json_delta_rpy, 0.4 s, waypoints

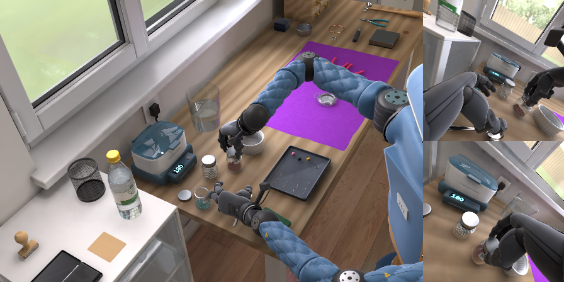R 540 -439 824, 0 0 -100, 42 -91 0, 34, tips 17 21 123, 26 71 125, 6 73 125, -13 41 62. L 572 -298 809, -30 -85 -44, -94 34 -1, 65, tips 17 -6 123, 27 -87 125, 6 -87 124, -13 -40 66. Camera 735 634 1847, -9 -74 -66, -97 21 -10

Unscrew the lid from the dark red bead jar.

{"right": {"position": {"x": 0.8, "y": 8.9, "z": 3.7}, "grip": 0.20, "thumb": {"thumb_x": 4.4, "thumb_y": 38.3, "thumb_z": -14.9}, "index": {"index_x": -2.0, "index_y": -19.8, "index_z": -5.9}, "middle": {"middle_x": 0.0, "middle_y": -21.1, "middle_z": -8.8}, "ring": {"ring_x": 0.0, "ring_y": 1.0, "ring_z": -4.3}}, "left": {"position": {"x": 0.0, "y": 0.1, "z": 0.0}, "thumb": {"thumb_x": 0.0, "thumb_y": 0.6, "thumb_z": 0.0}, "index": {"index_x": -0.3, "index_y": 0.0, "index_z": 0.0}, "middle": {"middle_x": 0.0, "middle_y": 0.1, "middle_z": 0.0}, "ring": {"ring_x": 0.0, "ring_y": 0.0, "ring_z": 0.1}}}
